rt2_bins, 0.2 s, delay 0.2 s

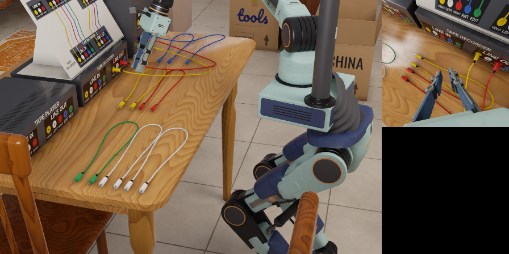R 537 145 846, 24 35 -91, 84 -55 1, 21. Base. Camera -494 1634 1571, 43 -77 -47, -88 -48 -1

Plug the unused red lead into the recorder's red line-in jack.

0 108 154 126 128 129 179 216 128 128 128
